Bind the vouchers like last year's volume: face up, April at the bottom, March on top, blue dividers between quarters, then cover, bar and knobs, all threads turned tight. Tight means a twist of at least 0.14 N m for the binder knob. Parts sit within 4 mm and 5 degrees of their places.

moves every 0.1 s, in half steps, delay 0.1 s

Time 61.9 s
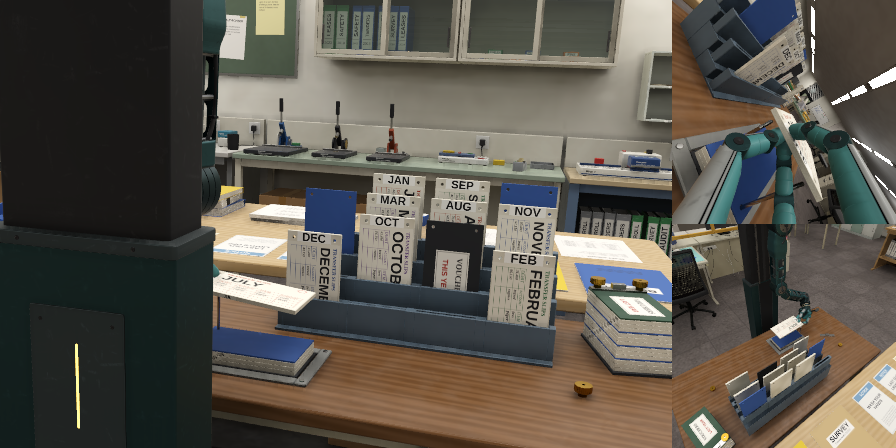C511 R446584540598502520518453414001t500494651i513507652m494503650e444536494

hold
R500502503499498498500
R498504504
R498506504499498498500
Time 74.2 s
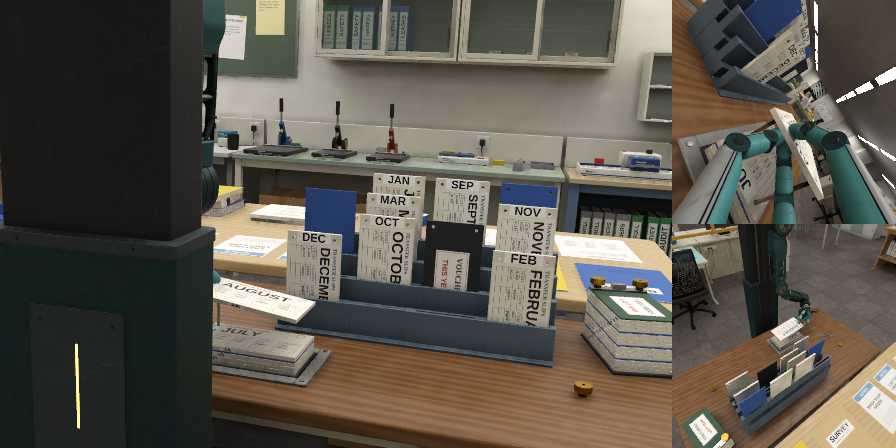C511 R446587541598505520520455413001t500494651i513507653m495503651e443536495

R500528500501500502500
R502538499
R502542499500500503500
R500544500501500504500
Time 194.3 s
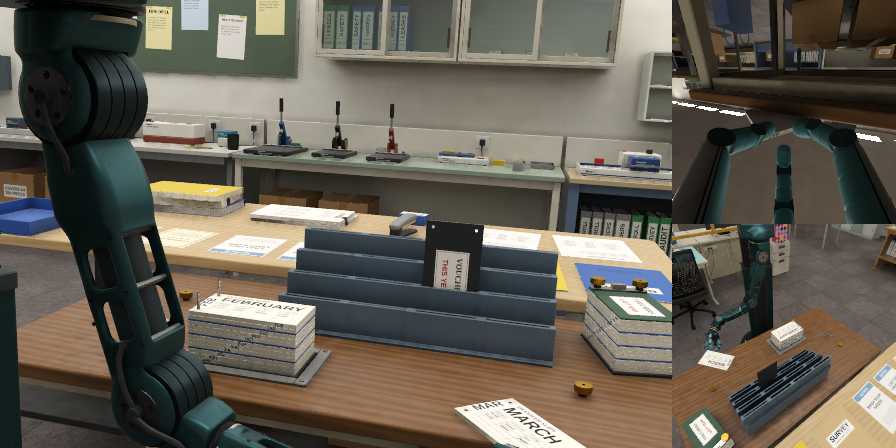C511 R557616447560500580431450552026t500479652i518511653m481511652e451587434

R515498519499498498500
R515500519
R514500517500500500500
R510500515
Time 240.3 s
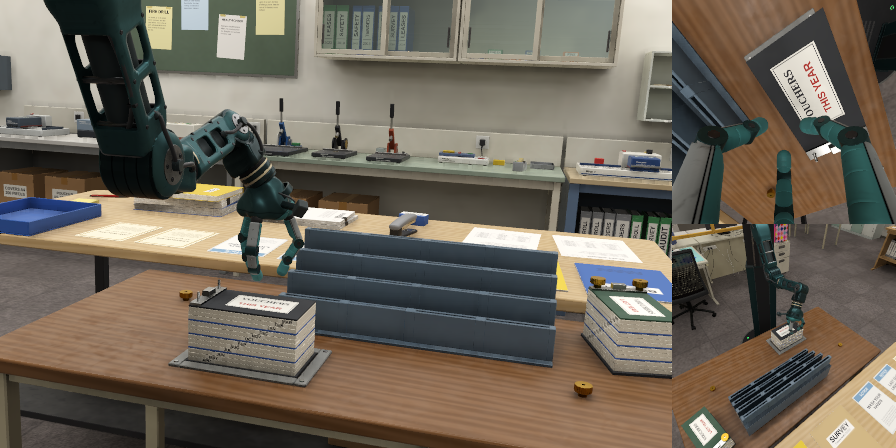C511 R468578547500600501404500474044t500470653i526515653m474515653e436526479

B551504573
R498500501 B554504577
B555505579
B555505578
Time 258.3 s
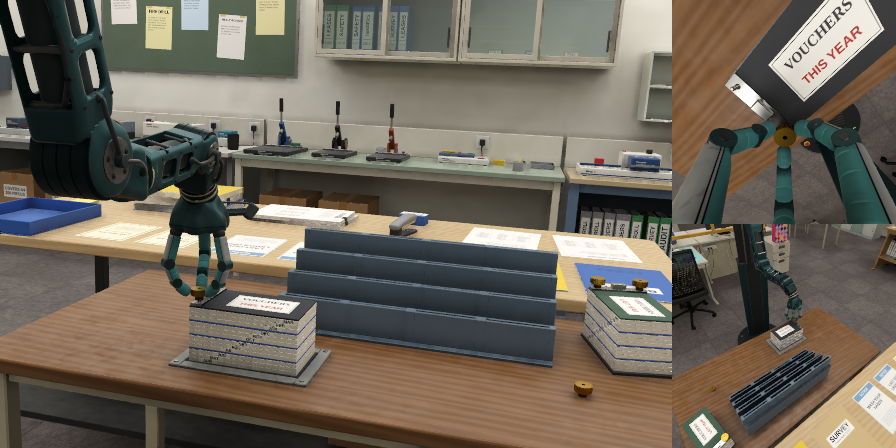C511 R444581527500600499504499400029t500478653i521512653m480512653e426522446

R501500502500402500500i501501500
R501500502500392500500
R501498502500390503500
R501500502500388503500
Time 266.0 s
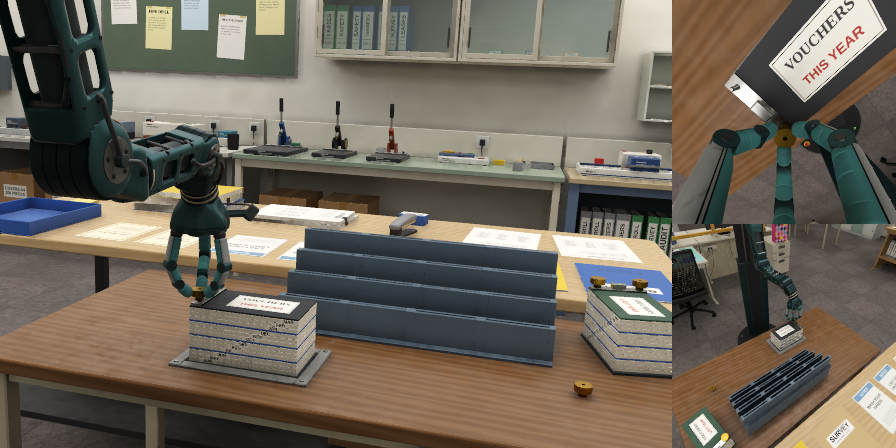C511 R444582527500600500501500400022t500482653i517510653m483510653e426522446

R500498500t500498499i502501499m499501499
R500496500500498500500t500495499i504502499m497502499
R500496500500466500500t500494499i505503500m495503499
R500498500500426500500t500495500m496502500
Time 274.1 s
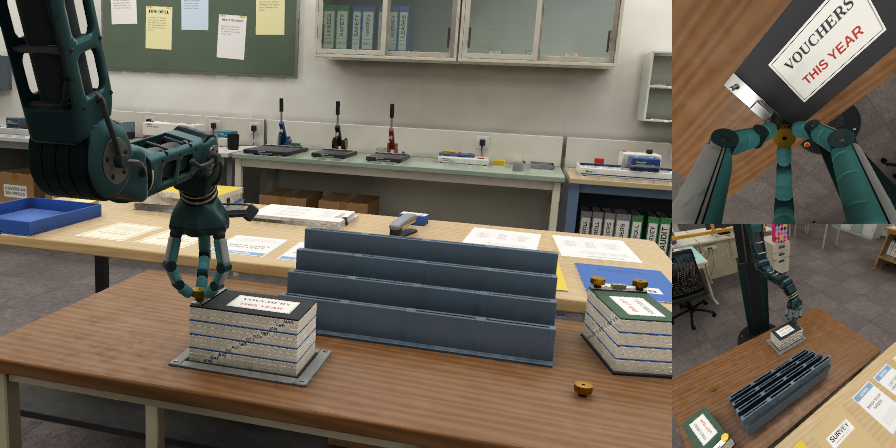C511 R444582527500600500501500400022t500481652i517510653m483510653e426522446

R502498499t500498499i502501499m498501499
R500496500500498500500t500496500i504502500m496502500
R499498498498466501500t500495500i505503500m495503499
R499500498498426501500
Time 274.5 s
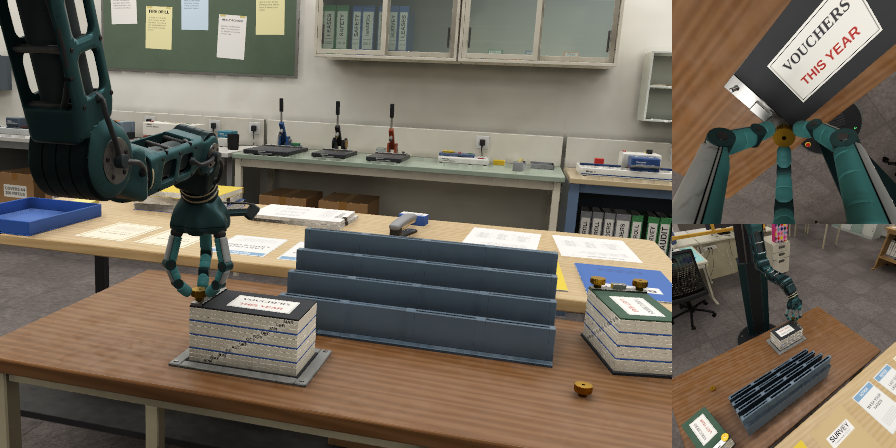C511 R444582527500600500500500400028t500478652i519511652m480511653e426522445

R500500500500402500500i502501500m498501499
R501500502500394500500t500499500
R501500502500390500500m501500500
R501500502500388503500
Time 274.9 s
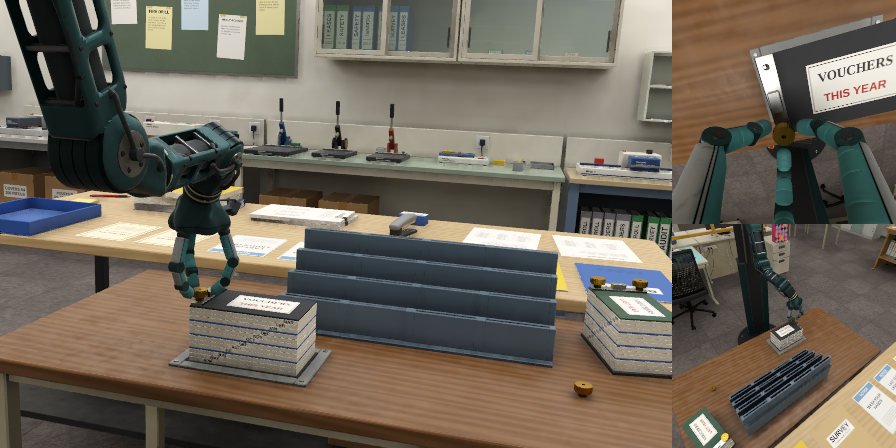C511 R444582527501600500560499420036t500474652i523513653m477513652e431520451

R501500502500388503500
R501498502498388501500
R500498500498388501500
R500498500498388501500
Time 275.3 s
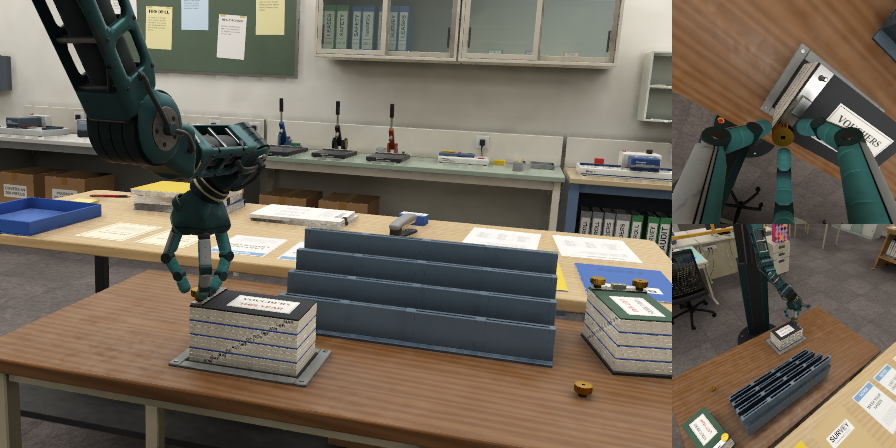C511 R444582527500600500600500491035t500474652i523513653m477513652e437512465

R500500500499390498500
R498500501499390498500
R498500501500388500500
R498498501498388501500
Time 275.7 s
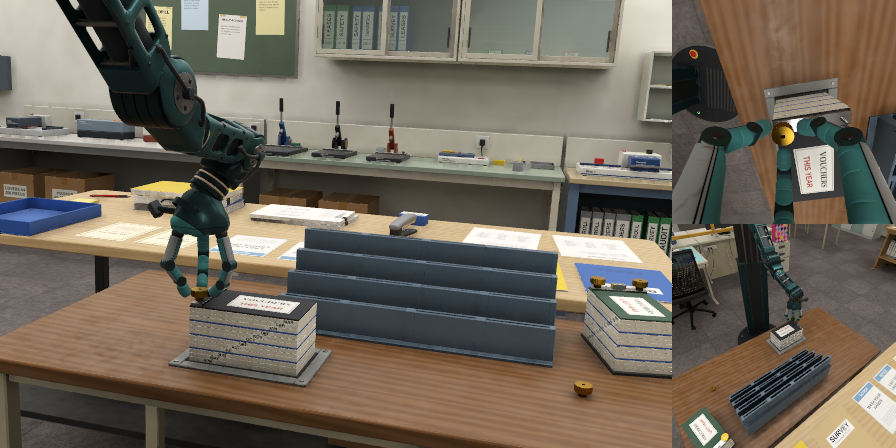C511 R445582527500600500575499567035t500474652i523513653m477513652e438502479

R499498498497390500500
R500498500499390498500
R499500498502388499500
R497500500502388499500
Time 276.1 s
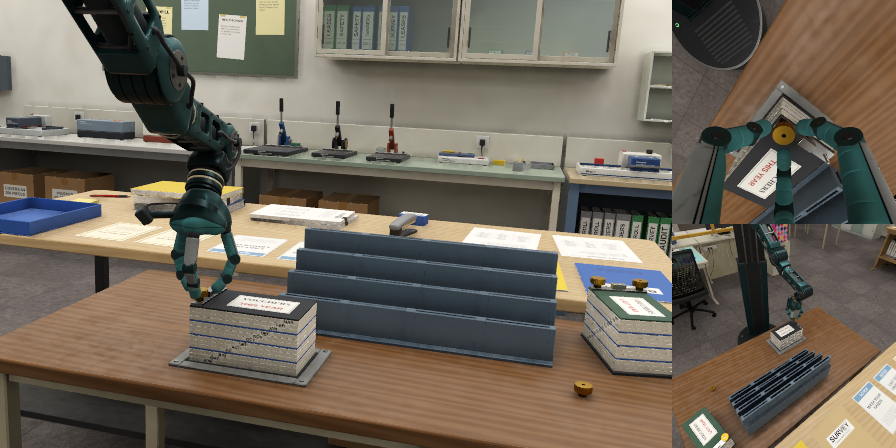C511 R445582527500600500502500600035t500474652i523513653m477513652e433496486

R499500498500390500500
R500500500500390500500
R500502500502388499500
R499502498502388499500
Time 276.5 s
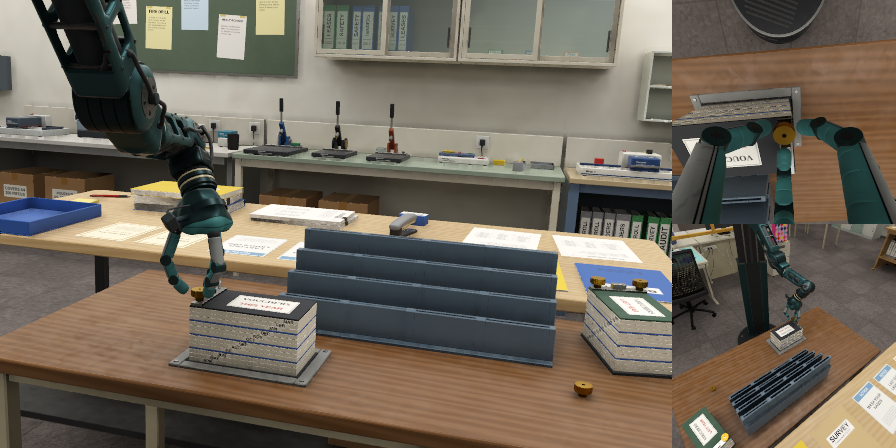C511 R444581527499600500428500570035t500474652i523513653m477513652e426507476

R499500498502390499500
R499500498500390500500
R499500498500388500500
R499502498501388502500
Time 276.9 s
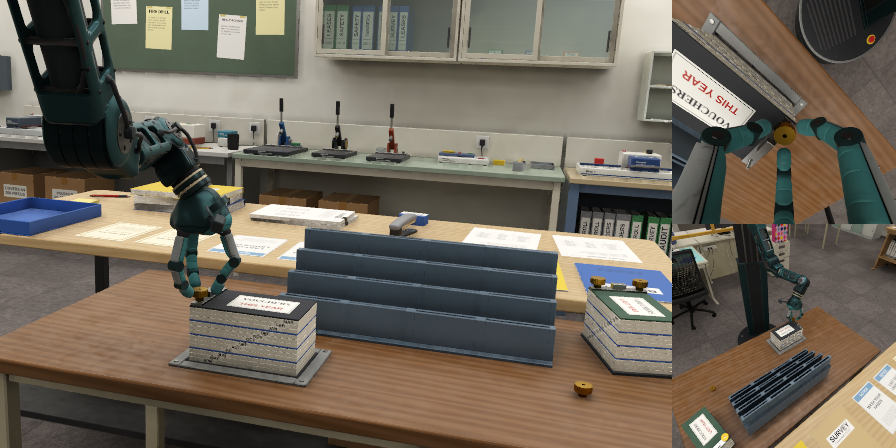C511 R444581527500600499400500494035t500474652i523513653m477513652e423516461

R500502500503390500500
R502500499503394500500
R502498499503418500500
R501500502503460500500
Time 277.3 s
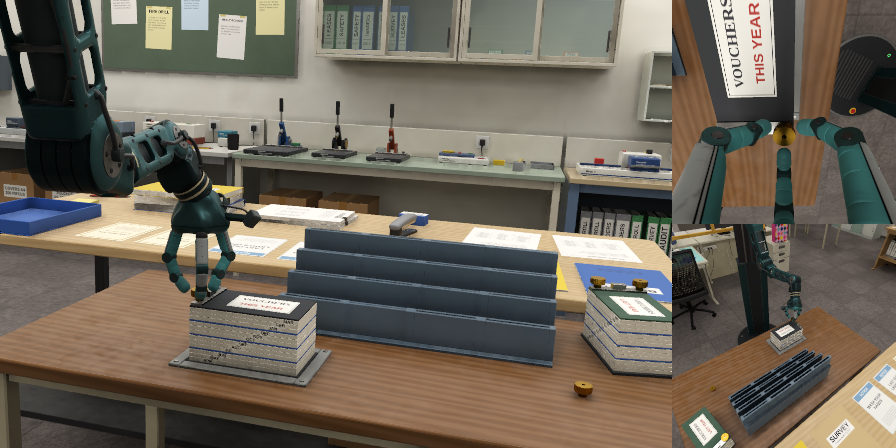C511 R444582527500600499436499424035t500474652i523513653m477513652e424521448

hold
hold
R500500500
Rt500505500i496497500m504498500
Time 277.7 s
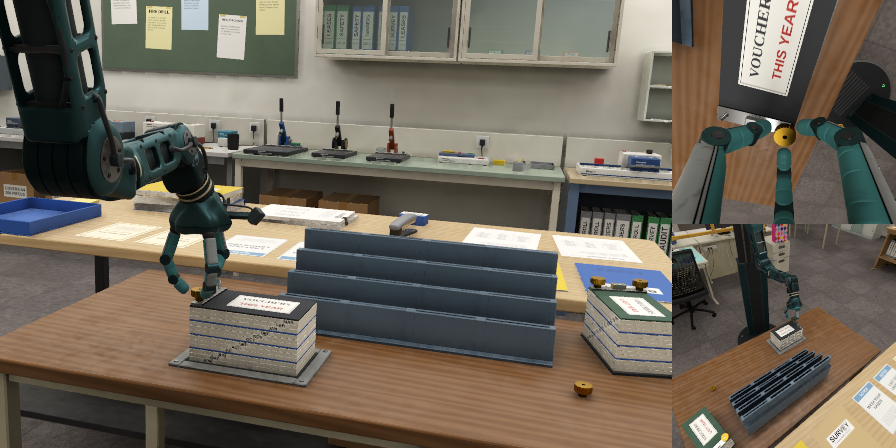C511 R444582527500600500450500413035t500474652i523513653m477513652e424522446

R500502497
R499504498i496497500
R500504500t500505500i495497500m504498500
Rt500505500m504498500
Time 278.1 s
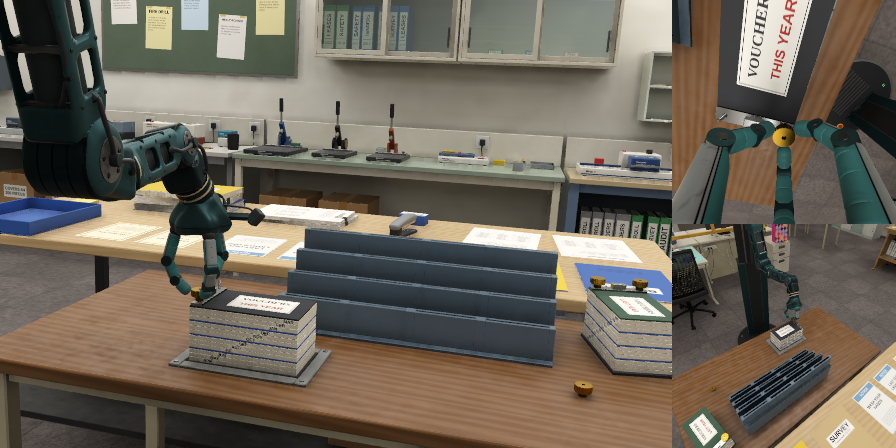C511 R444582527500600500450500414027t500479652i519511653m480511652e424522446

Ri495497500m504498500
Rt500502499i496498498m503498499
R500502500t500505497i491495495m508496496
R500502500498522501500t500510495i486492492m513493493
R500500500498564501500i486492492m513492493
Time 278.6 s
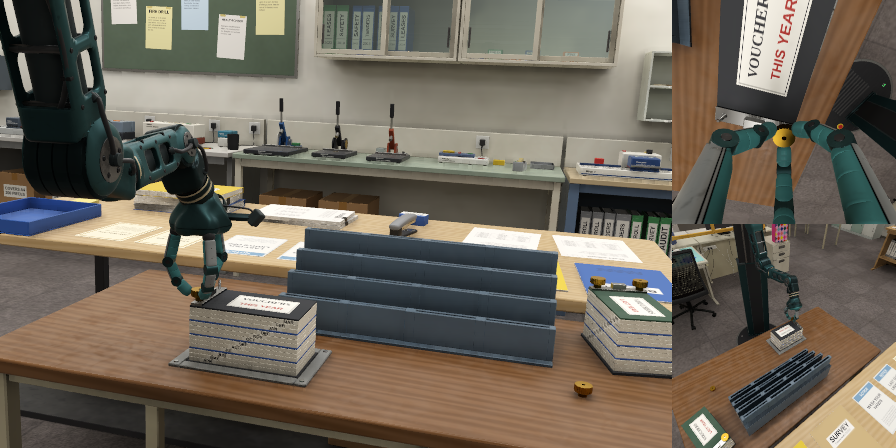C511 R444582527500600500450500414022t500481653i517510653m482510653e424522446

R498500501500594500500t500510495
R498500501499606498500
R500500503499610498500
R501500502500612500500
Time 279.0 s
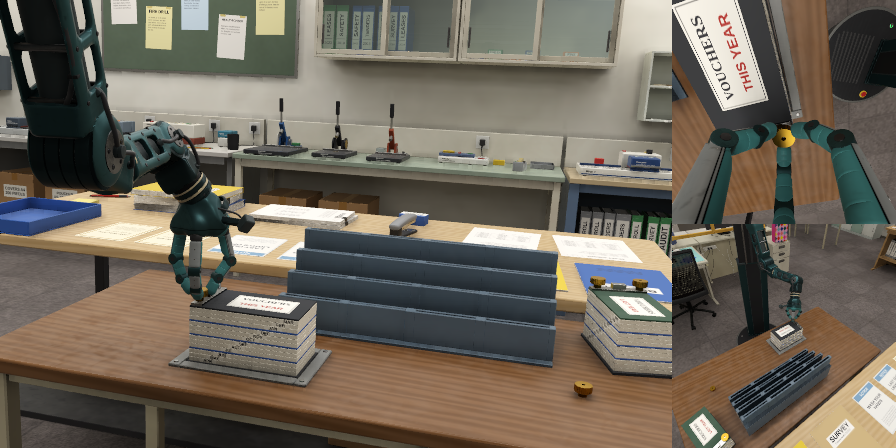C511 R444582526499600500410499457020t500482652i516509652m483510652e423519453

R500498503500612500500
R500500503499612498500
R501500502497610500500
R501498502498610501500
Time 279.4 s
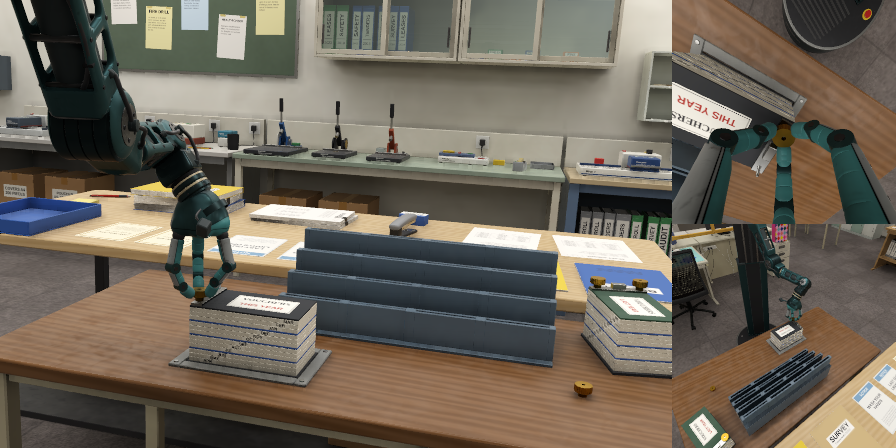C511 R444582527500600500407500537020t500482652i516509652m484510652e423512468

R501498502498612501500
R501498502498612501500
R501498502500612500500
R501498502501612502500
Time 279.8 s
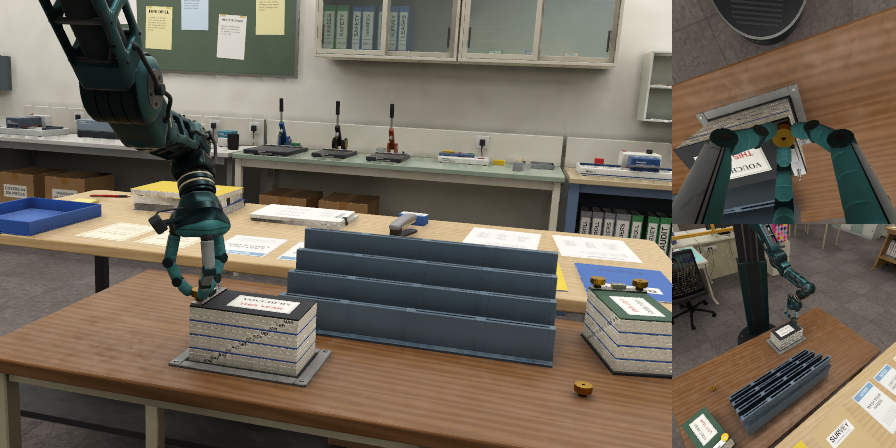C511 R444582527501600500463500593020t500482652i516509652m484510652e429501482

R503498500501612502500
R503498500500612503500
R501498502500612503500
R503498500501612502500
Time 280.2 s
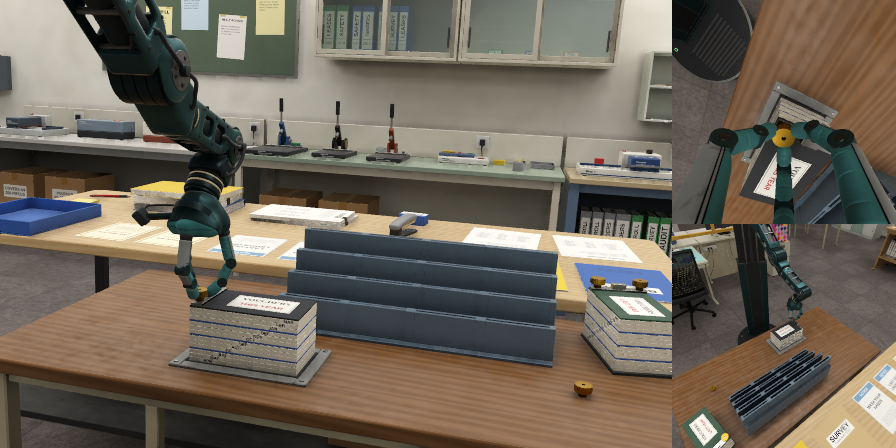C511 R444582527501600499543500590020t500482652i516509652m484510652e436496485

R502498499504612502500i488492494m511493494
R500498500504612502500
R500500500501612502500
R500498500501612502500
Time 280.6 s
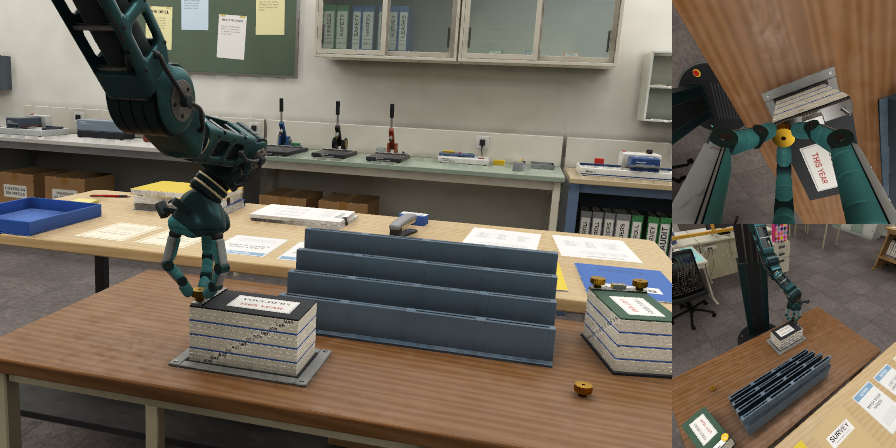C511 R444582527501600499595499531020t500481652i516509652m484509652e438507473

R500498500503612500500
R500498500504612499500i488492494m511492494
R500498500504612499500i488492494m511492494
R500498500503612500500i489492494m511492494
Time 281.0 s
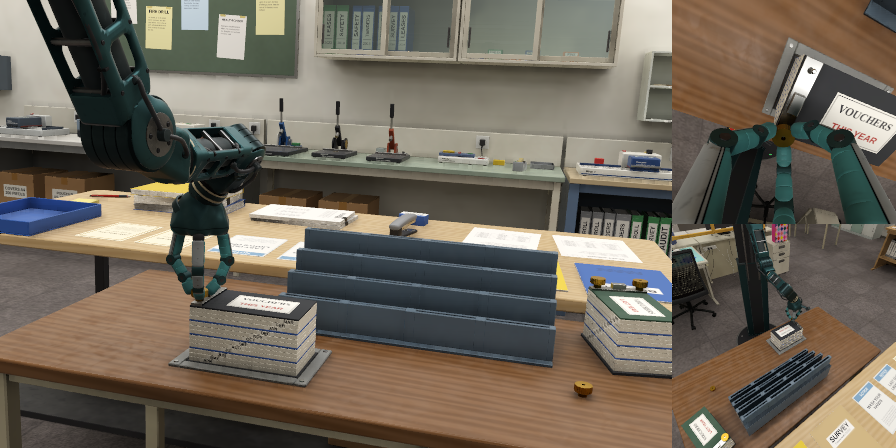C511 R444582527501600498587498451020t500481652i516509652m484509652e434516458

R500498500503610500500i488492494m511492494
R500498500504608499500i488491494m511492494
R500498500504590499500i489491494m511492494
R498498501504550499500i489491494m511492494
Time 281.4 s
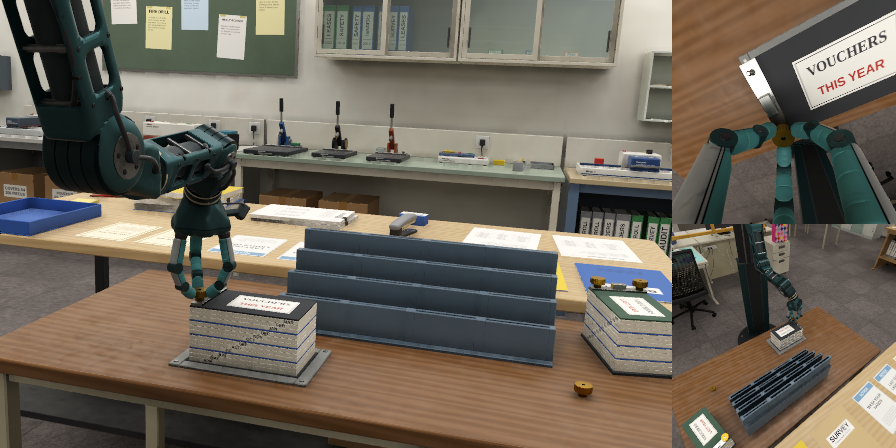C511 R444582527500600498525499403020t500481652i516509652m484510652e428521448

R500498503i489491493m511492493
Ri489491493m511492493
Ri489491493m511492493
R500498503500502500500t500506498i493495497m507495497
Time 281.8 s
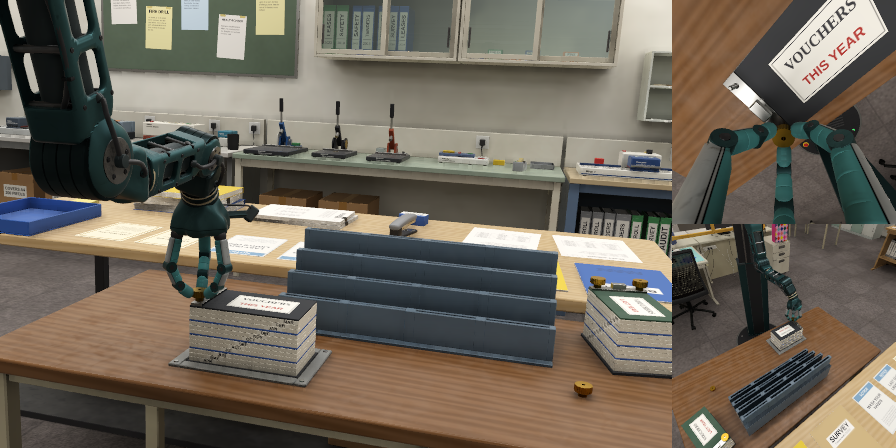C511 R444583527500600500503500400020t500481652i516509652m483510652e427522446

R498498501500506500500t500501500i499499500m501499500
R500498500500506500500t500499500i501500500m499500500
Rt500498500i501501500m499501500
Rt500498499i501501499m499501499
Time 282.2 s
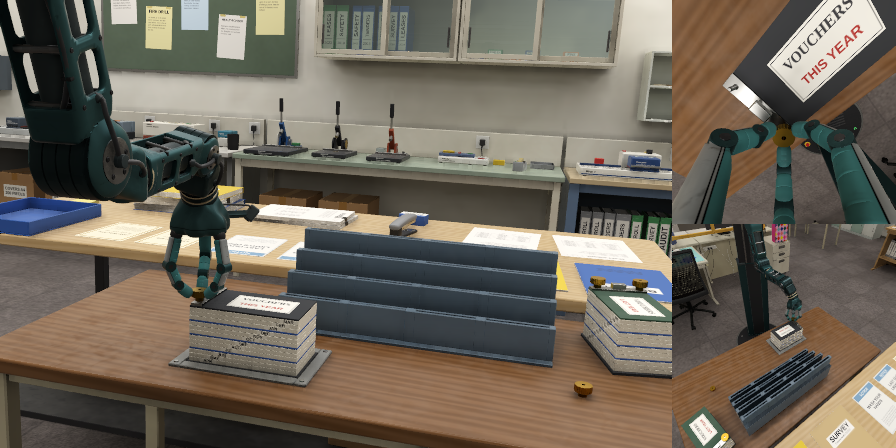C511 R444582527500600500500500400023t500480652i517510653m482510652e426522445

R500496500t500497500i502501500m498501500
R500496500500486500500t500496500i505503500m496502500
R500498500500448500500t500496500
R502500499499412498500t500497500
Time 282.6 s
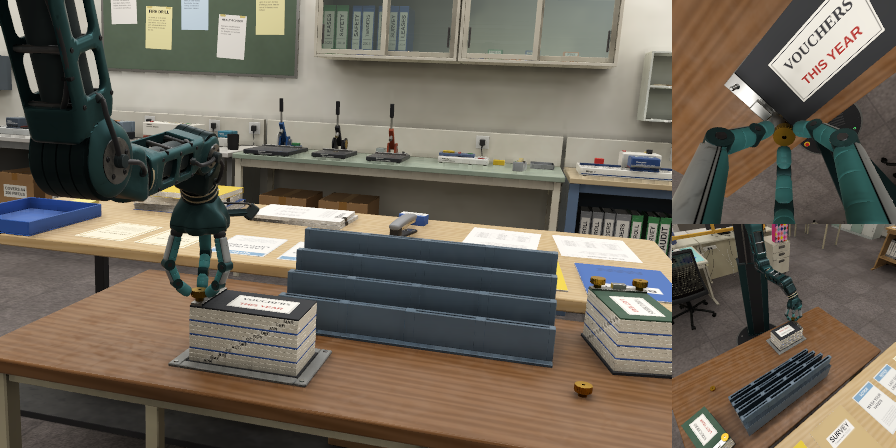C511 R444582527500600500504500400029t500477652i519511653m480512652e427522446

R501500502500396500500
R501500502498390501500
R501500502498388501500
R501500502500388503500
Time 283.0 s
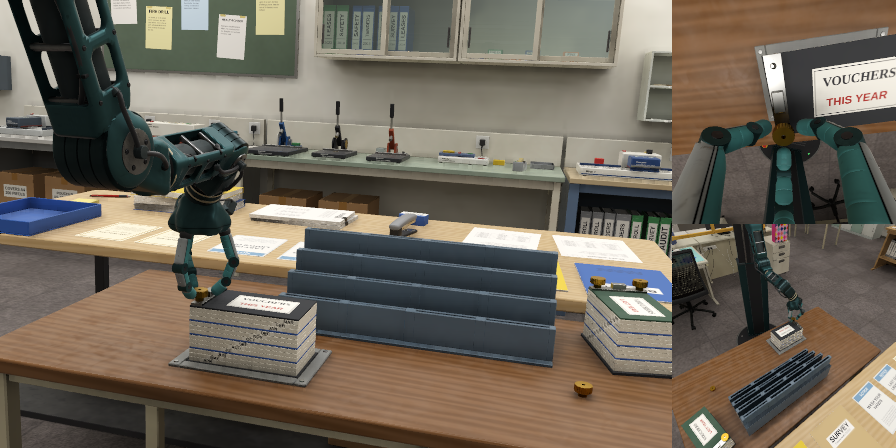C511 R444582527501600499569499427035t500474652i523513653m478513652e432519453

R500500500500388503500
R500498500498390501500
R500498500500390500500
R498500501500390500500
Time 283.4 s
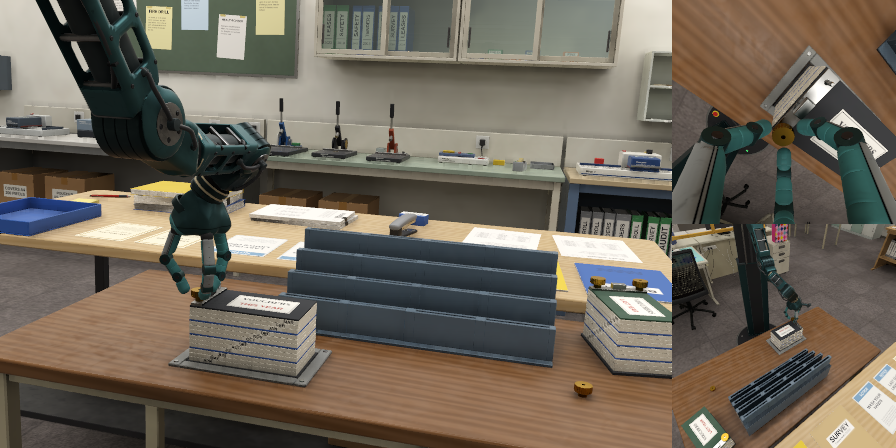C511 R444582527500600500600500501035t500474652i523513653m478513652e438511467

R498500501497388500500
R498498501497388500500
R500498500500390500500
R500500500500390500500
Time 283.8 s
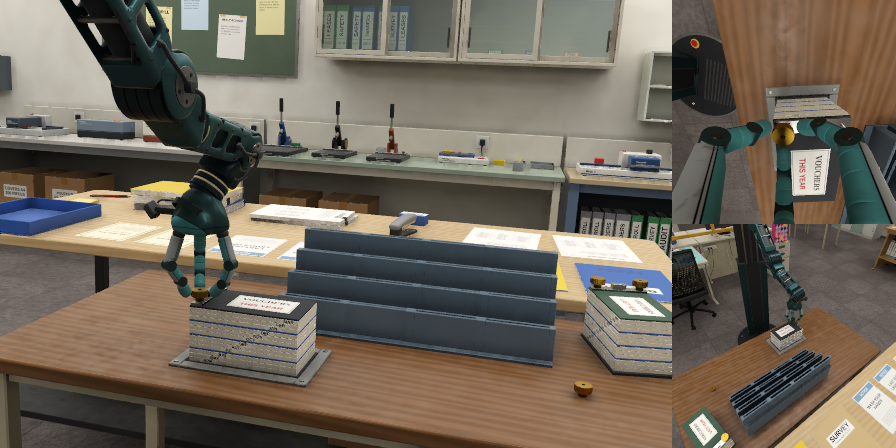C511 R444582527500600500567500574035t500474652i523513653m478513652e438500481

R499498498499388498500
R497498500499388498500
R497500500500388500500
R500502500500388500500
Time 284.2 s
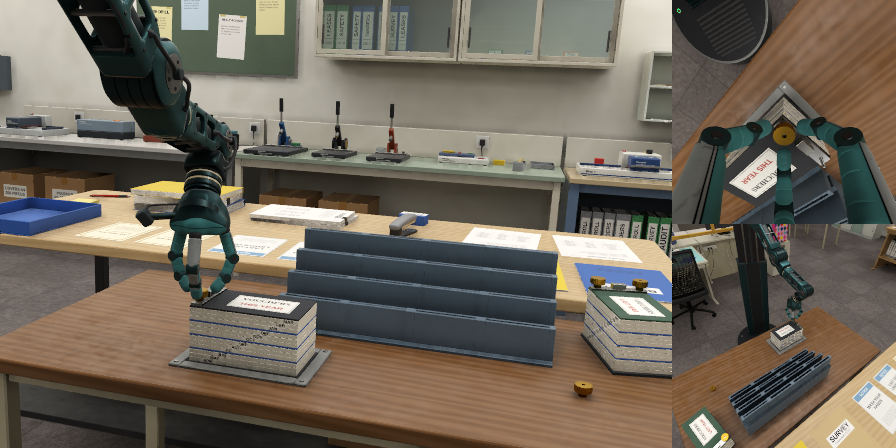C511 R444582527500600500492500600035t500474652i523513653m477513652e432498485

R500502500502390499500
R500500500502390499500
R499500498502390499500
R499500498500388500500
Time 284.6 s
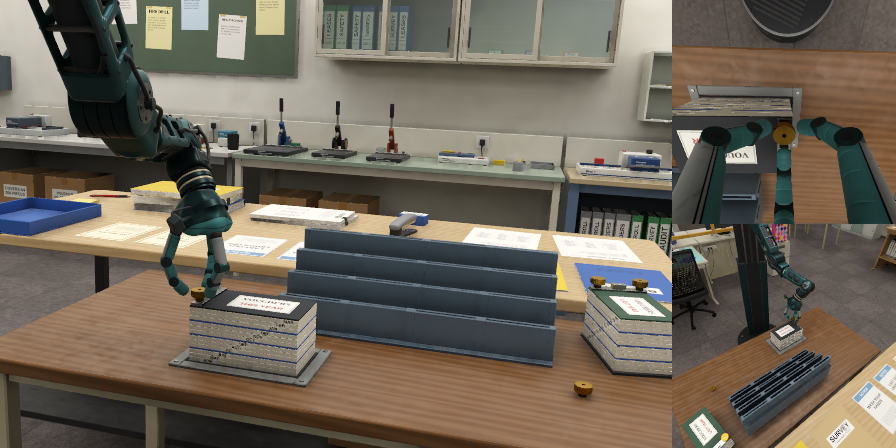C511 R444582527499600500421500562035t500474652i523513653m477513652e425508474

R499500498500388500500
R500500500502388499500
R499502498503390500500
R500502497501390502500
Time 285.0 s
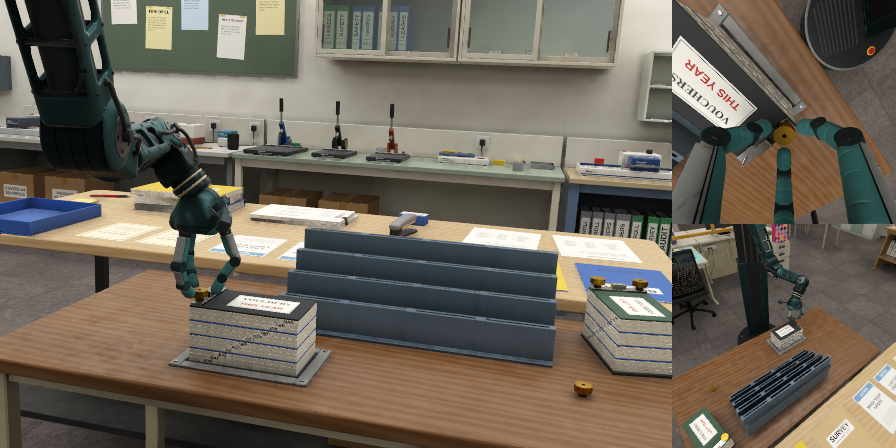C511 R444582527500600499401500484035t500474652i523513653m477513652e422517459

R502500499501392502500
R501500502503400500500
R501500502503438500500
R500500500503478500500
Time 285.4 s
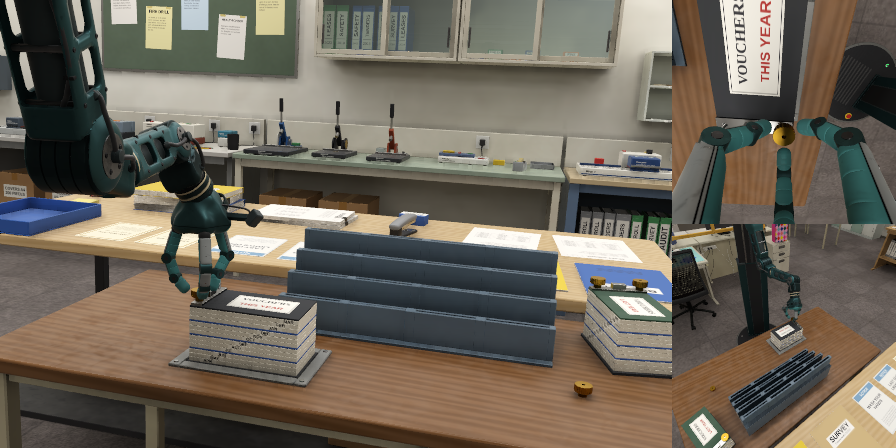C511 R444582527500600499442499419035t500474652i523513653m477513652e424521448

hold
hold
hold
hold
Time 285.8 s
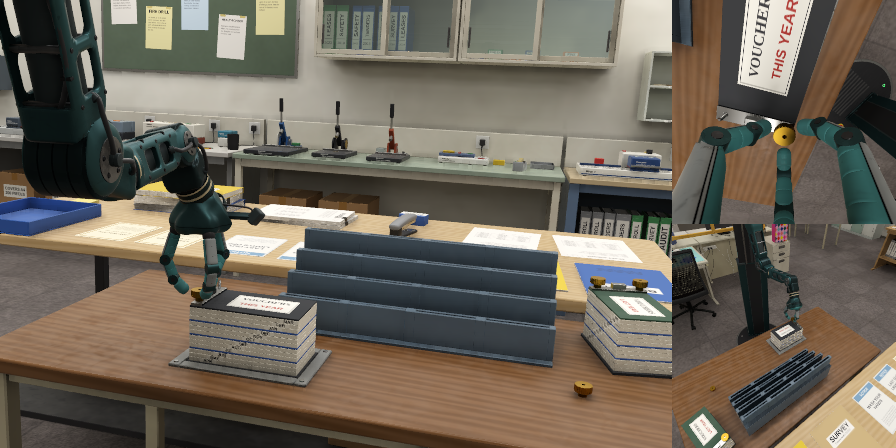C511 R444582527500600500450500413035t500474652i523513653m477513652e424522446

R500502500t500504500i495497499m504498500
R500504500
R500504500i495497500
Rt500504500i496498500m504498500
R500502500t500504500i496498500m504498500
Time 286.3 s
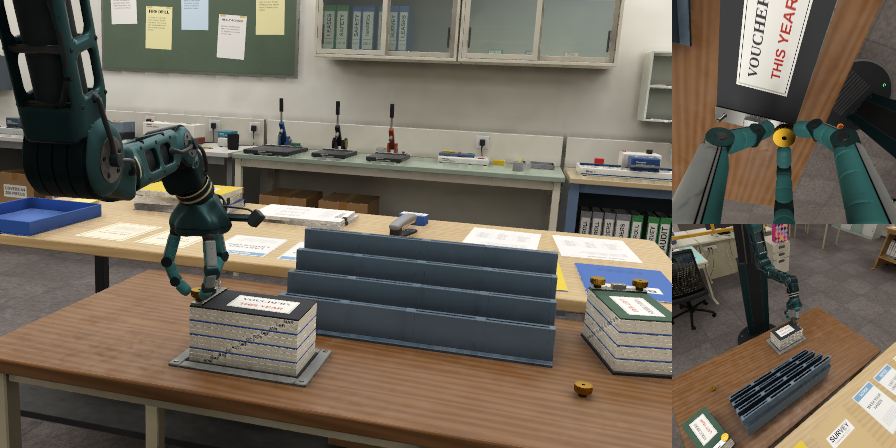C511 R444582527500600500450500413027t500478652i518511652m481511652e424522446

Rt500504500i499500500m504498500
Rt500499500i499499499m501500499
R500500500498506501500t500505498i491495496m508495496
R500500500498540501500t500510495i485491492m514492492
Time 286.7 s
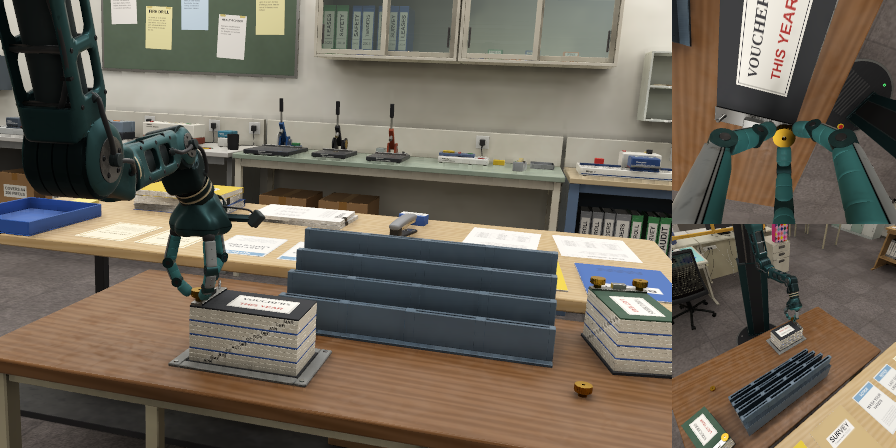C511 R444582527500600500449500414024t500480652i518510653m483510652e424522446

R500500500500578500500t500511495
R498500501499600498500t500511495i485492492m515492492
R498498501499608498500t500512494i484491491m516490491
R500498503499612498500t500513494i482490490m518489490
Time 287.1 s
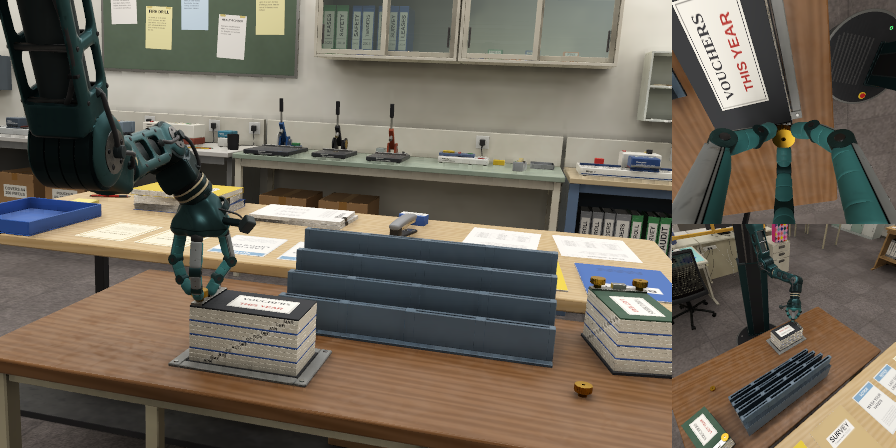C511 R444583526499600499411499455020t500482652i516509652m484509652e423520452

R500498503499612498500t500514493i481489489m519489489
R500498503499612498500
R500498503500612500500
R501498502500612500500
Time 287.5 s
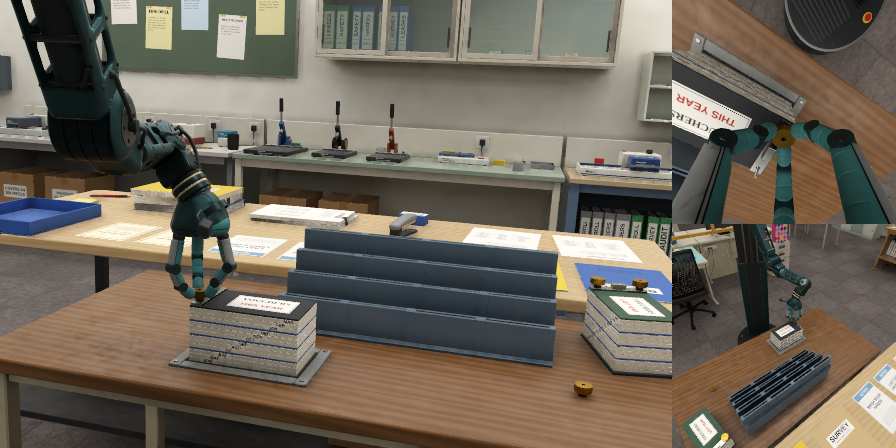C511 R444583526500600500406500535020t500482651i516509652m484509652e423513466

R503498503500610500500
R503498503498610501500
R501498502498612501500
R501498502498612501500
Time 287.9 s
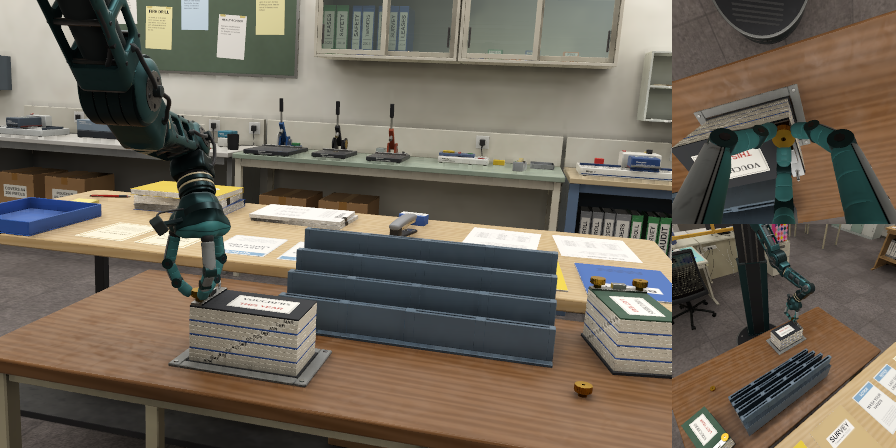C511 R444583527500600501461500592020t500482651i516509652m484509652e427503480

R503498500498612501500
R503498500500612500500
R503498500501612502500
R502498499500612503500
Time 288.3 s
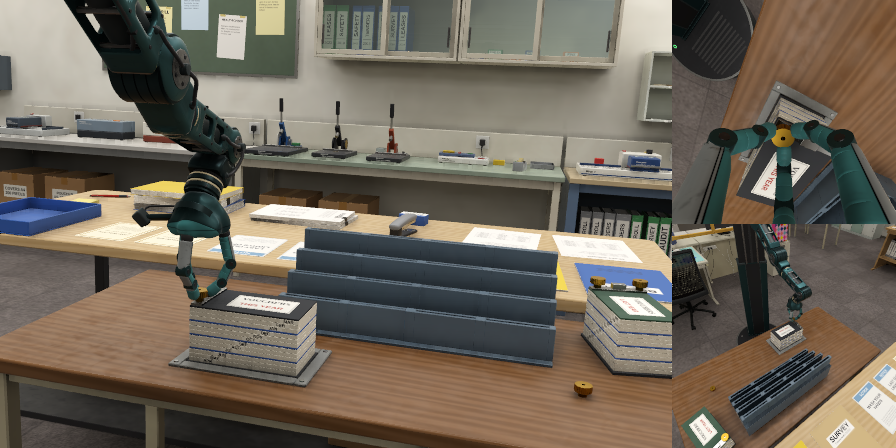C511 R444583527502600500540499592019t500481652i515509652m485509651e435496486

R500498497500614503500i483490490m517490490
R499498498501614502500
R498498501503612500500
R500500500503612500500
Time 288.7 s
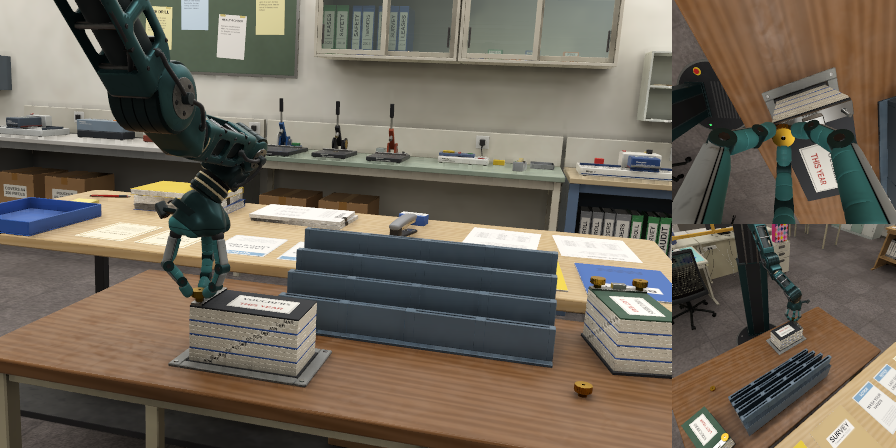C511 R444582527501600499594499533020t500481652i515509652m484509652e439505475

R499500498501612502500
R499500498503612500500
R501500502503612500500t500516493i482489490m517489490
R499502498503612500500i483489490m518488489
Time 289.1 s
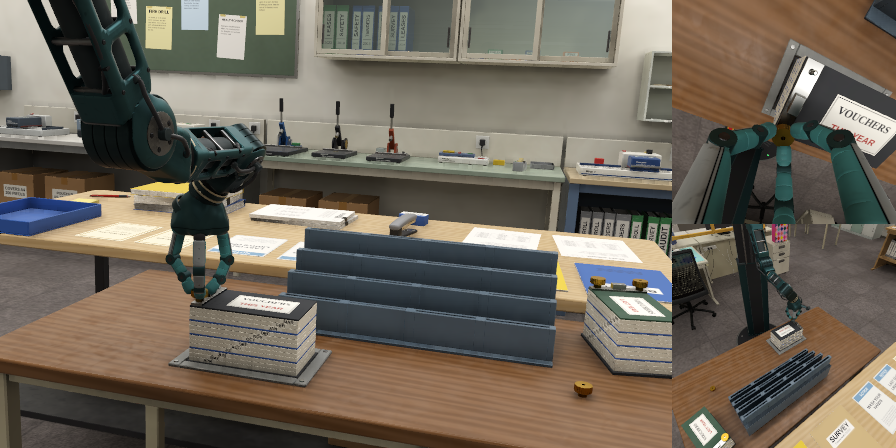C511 R445582527501600499589499454020t500481652i515509652m484509652e435515461

R499500498502612499500i483489490m517488489
R498500501502610499500t500516492i484489490m517488489
R501502502502606499500i482488488m515489490
R500502500502578499500i482488489m517488490
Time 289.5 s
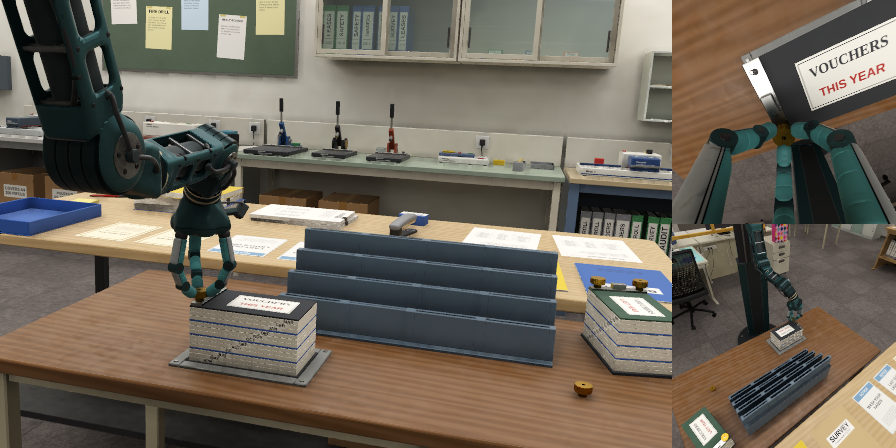C511 R444582527500600499528499404020t500482651i516509652m484509652e429521449

R498500501503536497500i482488489m518488489
Ri483489490m517488490
Ri484489490m517488490
Rt500515493i484489491m516489491
